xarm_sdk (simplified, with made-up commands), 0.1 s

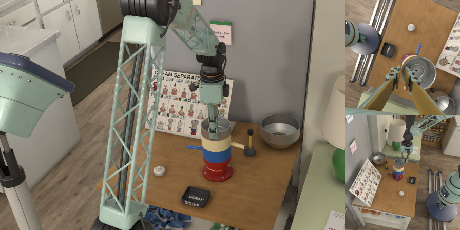R 582 -332 995, 0 0 -100, 97 -24 0, 13. Base. Camera -825 -172 1992, 84 0 -54, -6 -100 -8
arm.set_servo_cartesian([582.2, -331.9, 994.5, 179.9, -0.2, 75.9])
arm.set_gripper_position(65)
base.move(0.0, 0.0, 0.0)

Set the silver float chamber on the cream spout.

arm.set_servo_cartesian([582.5, -332.0, 994.4, 179.9, -0.2, 75.9])
arm.set_gripper_position(90)
base.move(0.0, 0.1, 0.0)
